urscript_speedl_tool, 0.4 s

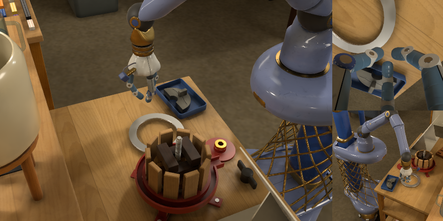R -39 752 887, 5 100 -7, -43 9 90, 14, tips 0 -15 147, 13 8 146, -13 7 146. Base. Camera 843, 2 68 74, 100 -3 0

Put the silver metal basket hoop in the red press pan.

speedl(in_tool([-0.002, 0.022, 0.096, -0.01, 0.00, 0.07]), a=5)
rq_move(230)
set_thumb([0.000, 0.000, 0.000])
set_index([0.000, 0.000, 0.000])
set_middle([0.000, 0.000, 0.000])
set_base([0.000, 0.000, 0.000])
